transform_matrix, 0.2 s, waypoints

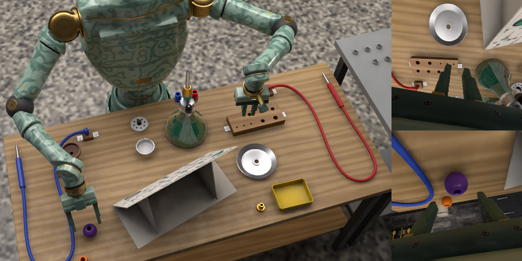R 632 -326 70, 61 3 -79, -6 100 -1, 76. L 462 304 252, 0 0 -100, -18 -98 0, 22. Base. Camera 1387 -223 1719, -51 19 -84, 30 95 3
right matrix: -0.790 -0.059 0.611 0.632 -0.053 0.998 0.029 -0.326 -0.611 -0.010 -0.791 0.070; gripper: 0.076
left matrix: 0.984 -0.178 0.001 0.462 -0.178 -0.984 0.001 0.304 0.001 -0.001 -1.000 0.252; gripper: 0.022
base: 0.000 0.000 0.000

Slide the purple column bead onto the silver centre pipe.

right matrix: -0.785 -0.050 0.617 0.632 -0.048 0.999 0.020 -0.322 -0.617 -0.014 -0.787 0.060
